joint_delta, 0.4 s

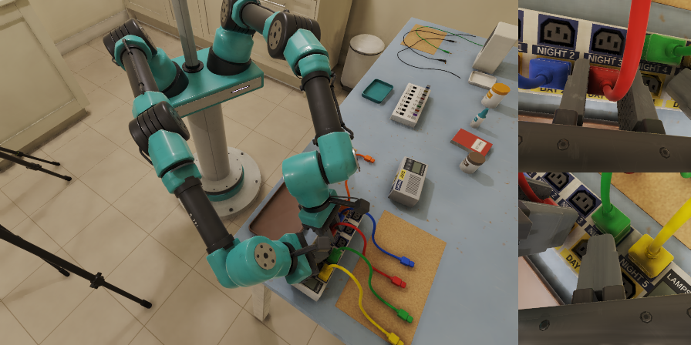R joints 5 79 33 -139 -65 -101, 899 -67 889, 18 81 -55, 97 -22 -1, 0. L joints -15 72 40 134 -56 58, 861 -7 893, 45 21 -87, 42 -91 -1, 29. Camera 1037 -310 1554, -51 30 -81, 51 86 0

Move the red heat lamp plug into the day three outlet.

R495445633529586462501 L505477546499531485471
